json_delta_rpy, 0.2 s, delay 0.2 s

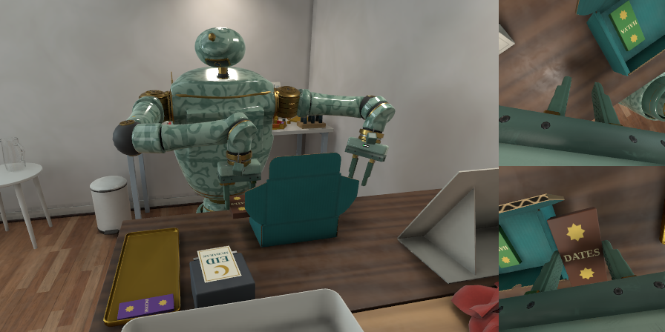R 496 -14 109, 0 -1 -100, 3 -100 1, 57. L 479 354 140, 10 -25 -96, -71 -69 11, 32. Base. Camera 1308 -156 518, -92 19 -34, 21 98 0

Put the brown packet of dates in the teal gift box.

{"right": {"position": {"x": 1.0, "y": 38.7, "z": -11.2}, "grip": 0.47}}
